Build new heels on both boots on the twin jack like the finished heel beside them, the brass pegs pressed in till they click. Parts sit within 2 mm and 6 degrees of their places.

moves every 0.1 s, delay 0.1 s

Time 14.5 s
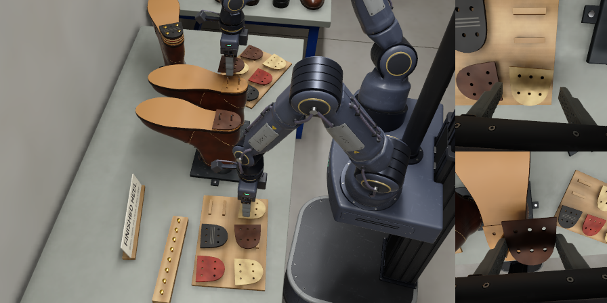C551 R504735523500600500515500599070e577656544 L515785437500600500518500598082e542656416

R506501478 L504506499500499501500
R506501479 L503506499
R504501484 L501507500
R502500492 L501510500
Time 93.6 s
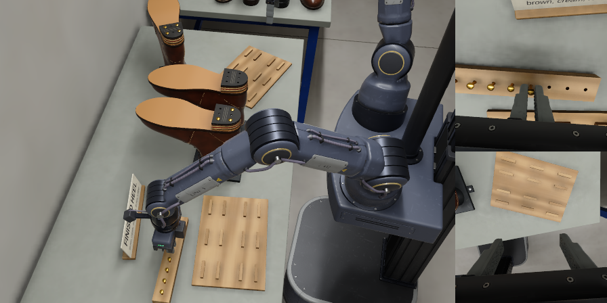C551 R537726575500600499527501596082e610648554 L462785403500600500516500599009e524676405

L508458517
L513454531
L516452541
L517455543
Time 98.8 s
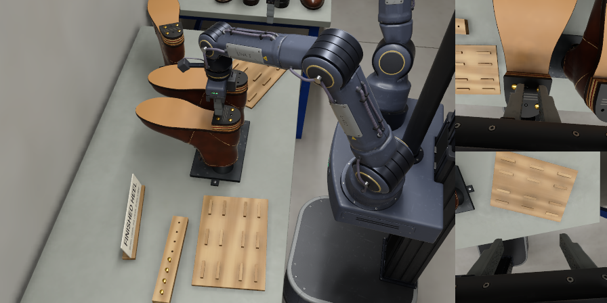C551 R537726575500600499527501596082e610648554 L495736478500600501516499599020e551651429

L499501496
L498491493
L494484482
L490482470
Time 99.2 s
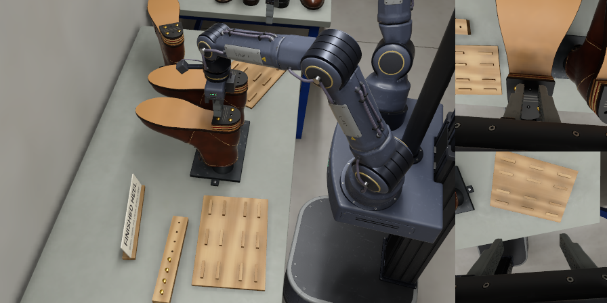C551 R537727575500600499527501596082e610648554 L494732475500600500516500599020e552650427

L485490454
L480498443
L478514440
L479528443
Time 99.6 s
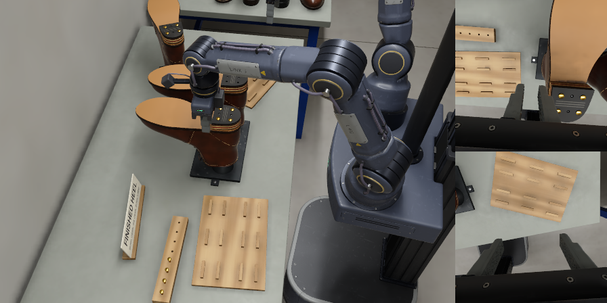C551 R537726575500600499527501596082e610648554 L485732453500600500516500599020e551650418

L481538447
L483543450
L483544450
L482542449
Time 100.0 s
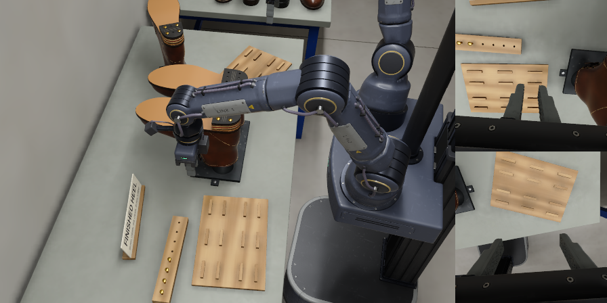C551 R537726575500600499527501596082e610648554 L476750431500600500516500599020e543656413

L481540448
L481539447
L481539447
L482539450
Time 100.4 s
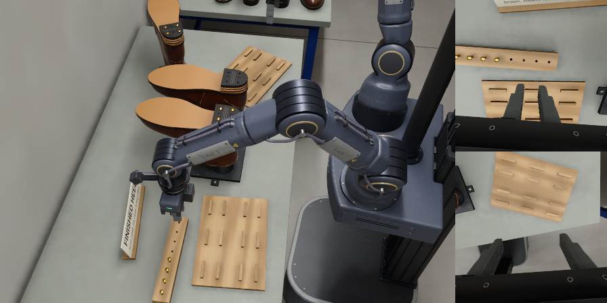C551 R537726575500600499527501596082e610648554 L467768408500600500516499599020e532667406

L486535461
L491530472
L495522486
L498514494
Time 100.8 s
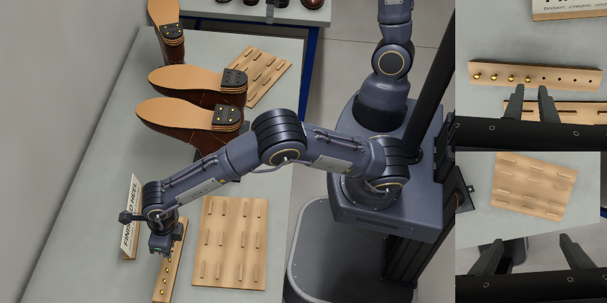C551 R537726575500600499527501596082e610648554 L461782395500600501516499599020e525677401

L500506499
L501501500
hold
hold
hold
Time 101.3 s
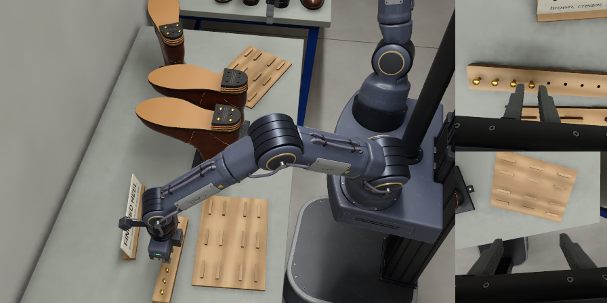C551 R537726575500600499527501596082e610648554 L461784395500600500516500599020e524678401

hold
hold
L501499501
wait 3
L501508500
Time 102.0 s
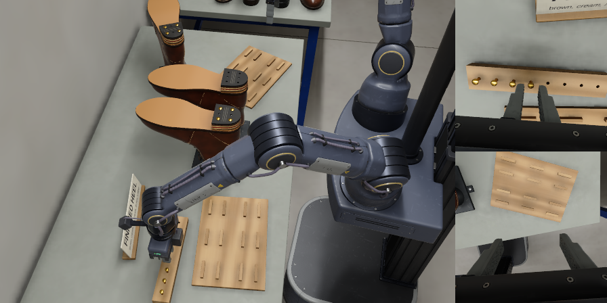C551 R537726575500600499527501596082e610648554 L461783395500600500516500599020e524678401

L501515500
L501513500
L501506500500500500480
L501502500
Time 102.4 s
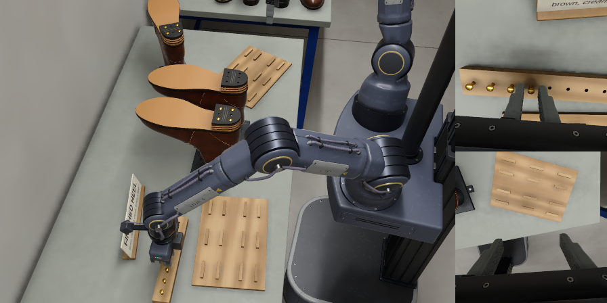C551 R537726575500600499527501596082e610648554 L461789395500600500516500599020e523681401

hold
hold
hold
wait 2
L501494500
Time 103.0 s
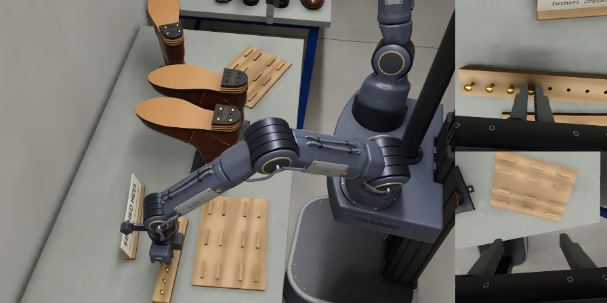C551 R537726575500600499527501596082e610648554 L461789395500600500516500599009e522681401

L501487500
L501476501
L503467505
L508459520
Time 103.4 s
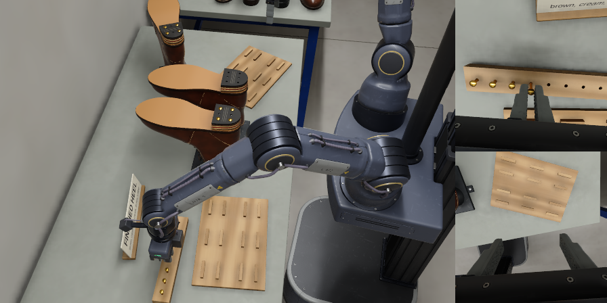C551 R537726575500600499527501596082e610648554 L461782395500600500516500599009e526676402

L515455536
L518453546
L519456548
L520459548
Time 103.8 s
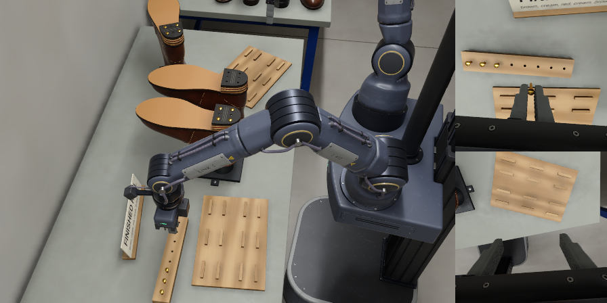C551 R537726575500600499527501596082e610648554 L468763411500600500516500599009e537662408

L520460548
L520460549
L520460550
L520462550
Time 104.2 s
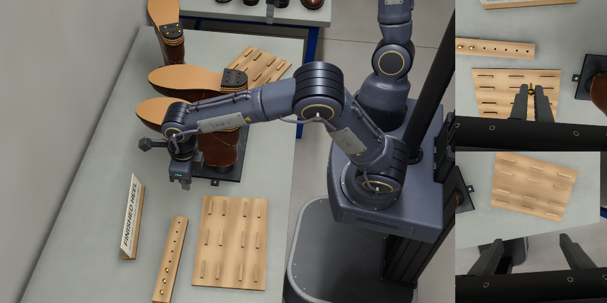C551 R537726575500600499527501596082e610648554 L477745432500600500516500599009e547653414

L520462551
L520465550
L521466552
L522470555
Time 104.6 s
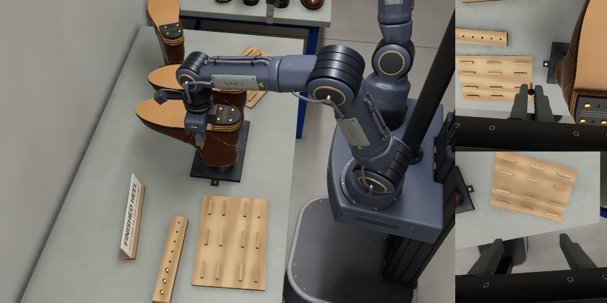C551 R537726575500600499527501596082e610648554 L486729454500600500516500599009e553649419

L522476557
L523486559
L524495560
L525503561
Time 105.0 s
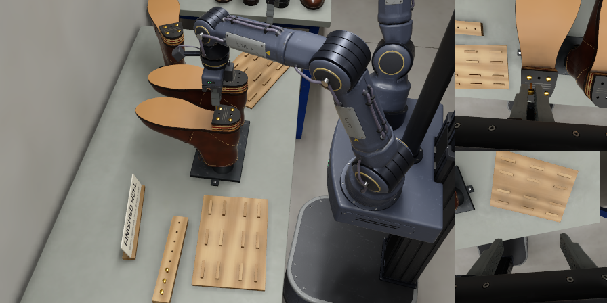C551 R537726575500600499527501596082e610648554 L496721479500600500516500599009e554649430

L524508558
L520510548
L515510537
L509509522
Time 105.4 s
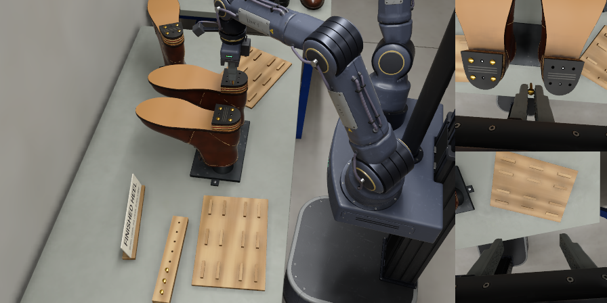C551 R537726575500600499527501596082e610648554 L506724502500600500516500599009e553652442

L506507513
L503503505
L501501500
hold
